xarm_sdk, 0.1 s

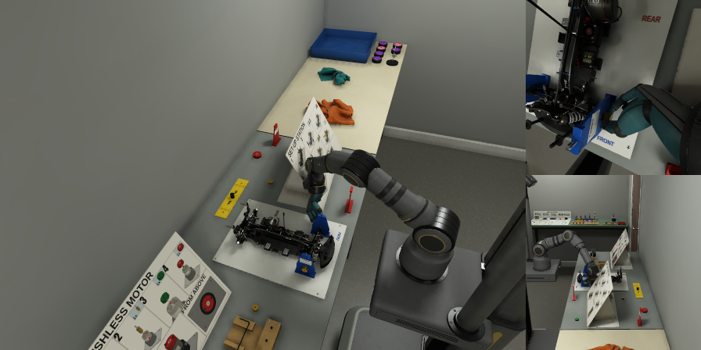R 400 -106 47, -66 64 -39, 50 -1 -87, 5, tips 13 27 104, 15 52 104, 5 38 53. Base. Camera 230 706 1066, 32 -66 -68, -92 -38 -6
arm.set_servo_cartesian([400.4, -105.7, 46.6, -114.5, -18.0, 54.2])
arm.set_gripper_position(52)
arm.move_thumb(13.2, 27.2, 104.1)
arm.move_index(15.4, 51.8, 104.3)
arm.move_middle(5.5, 37.7, 52.6)
base.move(0.0, 0.0, 0.0)

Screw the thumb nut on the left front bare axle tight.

arm.set_servo_cartesian([397.8, -104.4, 45.6, -120.1, -22.8, 56.2])
arm.set_gripper_position(0)
arm.move_thumb(13.6, 29.7, 103.7)
arm.move_index(16.1, 49.7, 103.8)
arm.move_middle(5.5, 37.7, 52.5)
